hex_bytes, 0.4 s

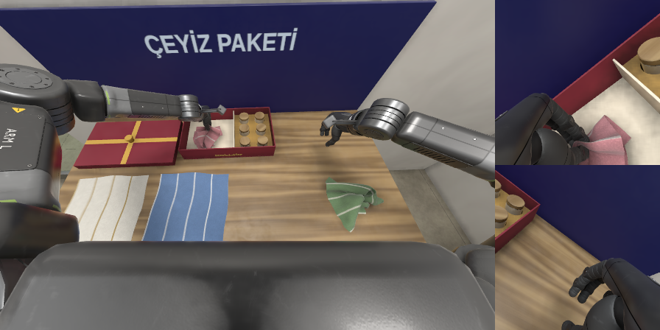R 281 464 370, 0 100 0, 0 0 100, 31, tips 15 24 124, 24 70 125, 6 70 125, -10 40 66, -21 39 59. L -176 559 511, 0 100 0, 4 0 -100, 0, tips 14 -37 125, 21 -50 125, 6 -49 127, -10 -43 56, -22 -42 51. Base. Head 0 60. Camera 616, 0 87 49, 100 0 0

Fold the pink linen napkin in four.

800800800800800800AE58008008008008008008008008008008008008008008007F872E8D5800800800FFF800800800800800800800800800800800800800800800800800800800800
